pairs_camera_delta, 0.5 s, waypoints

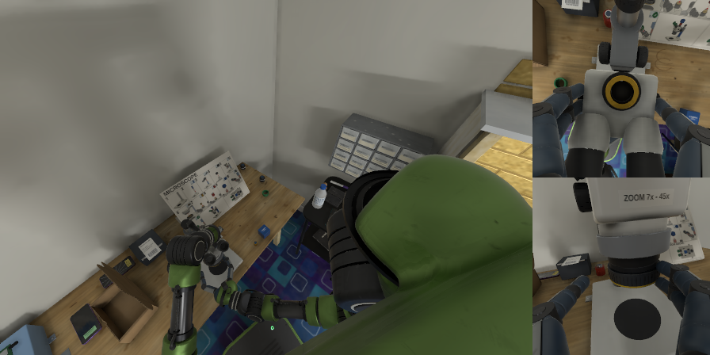R -221 373 775, -59 -58 56, 81 -43 41, 86, tips 0 -50 145, 12 53 147, -12 53 147. L -227 255 712, -28 47 84, 62 -57 53, 86, tips 0 50 145, 12 -53 147, -12 -53 147. Base. Camera 1707, 0 -68 -73

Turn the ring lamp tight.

R: position x=-15 y=-37 z=+35 rotation rx=+0.0 ry=+0.0 rz=-0.2 grip=-2 thumb thumb_x=+0 thumb_y=-2 thumb_z=+0 index index_x=+0 index_y=-5 index_z=-1 middle middle_x=+0 middle_y=-4 middle_z=+0 | L: position x=+0 y=+0 z=+0 rotation rx=+0.2 ry=+0.2 rz=+0.0 grip=-15 thumb thumb_x=+0 thumb_y=-24 thumb_z=-2 index index_x=+0 index_y=+20 index_z=+0 middle middle_x=+0 middle_y=+19 middle_z=+0 | base forward=+0 left=+0 turn_left=+0.0
